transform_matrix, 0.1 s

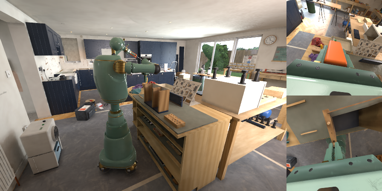R 378 -30 1138, 1 -1 -100, -1 -100 1, 6. L 443 495 1437, 88 2 -48, 1 -100 -2, 42. Base. Camera -253 -1272 1431, 41 85 -32, 90 -44 -1
right matrix: 1.000 -0.013 0.006 0.378 -0.013 -1.000 -0.012 -0.030 0.006 0.012 -1.000 1.138; gripper: 0.006
left matrix: 0.481 0.007 0.877 0.443 -0.014 -1.000 0.016 0.495 0.877 -0.020 -0.481 1.437; gripper: 0.042
base: 0.000 0.000 0.000

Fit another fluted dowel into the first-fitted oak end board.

right matrix: 1.000 -0.013 0.006 0.379 -0.013 -1.000 -0.012 -0.029 0.007 0.012 -1.000 1.133; gripper: 0.000
left matrix: 0.479 0.007 0.878 0.443 -0.014 -1.000 0.016 0.494 0.878 -0.020 -0.479 1.437; gripper: 0.032
